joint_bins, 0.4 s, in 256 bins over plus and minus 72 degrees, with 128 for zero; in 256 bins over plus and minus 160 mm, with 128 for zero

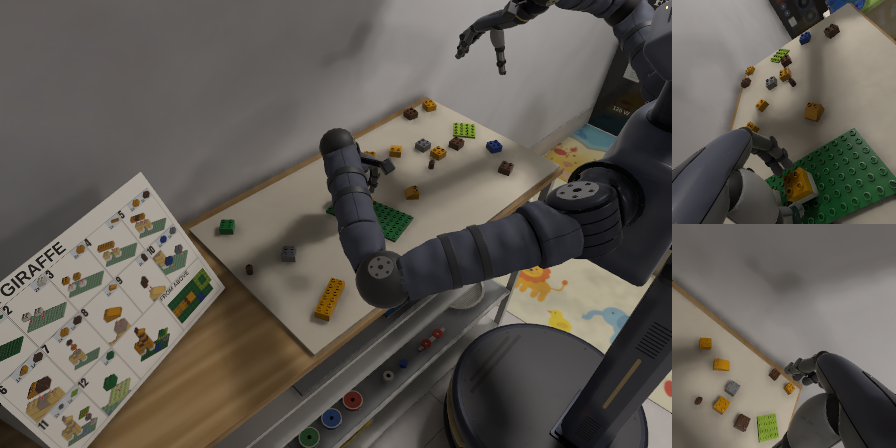R joints 108 42 -76 115 78 -97 71, 494 -135 297, 0 0 -100, 100 0 0, 96, tips 15 -12 123, 21 106 124, 4 106 125, -13 107 122, -28 104 102. L joints 62 55 -57 95 98 -72 -40, 534 221 79, 0 0 -100, -28 96 1, 38, tips 15 -20 124, 24 -73 125, 6 -73 125, -10 -42 57, -22 -41 52. Torso joints 569. Camera -72 937 889, 50 -51 -70, -71 -70 0

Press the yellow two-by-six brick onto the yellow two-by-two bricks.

128 128 128 128 128 128 128 255 128 128 128 128 128 128 128 128 128 128 128 128 128 128 128 120 160 133 155 113 146 178 118 128 128 128 128 128 128 128 128 128 128 129 132 129 130 131 128
